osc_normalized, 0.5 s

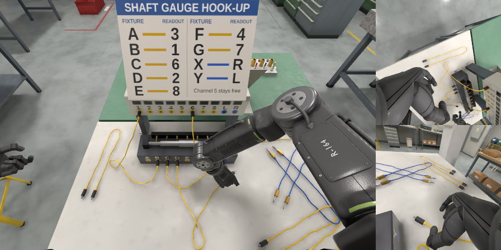R 393 -157 77, 39 -21 -90, -74 -65 -17, 23, tips 14 14 91, 14 64 91, 5 36 62, -8 34 55, -18 33 50. L 364 442 314, 36 -92 -16, -1 -18 98, 23, tips 13 -15 90, 14 -64 91, 5 -36 63, -8 -34 56, -18 -33 50. Base. Head 0 53. Camera 128 2 752, 61 0 -80, 0 -100 0

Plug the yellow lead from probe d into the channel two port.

[-0.007, 0.001, -0.127, -0.006, 0.016, -0.012, 0.41, 0.000, 0.000, 0.000, 0.000, 0.000, 0.000, 0.000, 0.000, 0.000, 0.000, 0.000, 0.000, 0.000, 0.000, 0.000, 0.000, 0.000, 0.000, 0.000, 0.000, 0.000, 0.43, 0.000, 0.000, 0.000, 0.000, 0.000, 0.000, 0.000, 0.000, 0.000, 0.000, 0.000, 0.000, 0.000, 0.000, 0.000, 0.000, 0.000, 0.000, 0.000, 0.000]
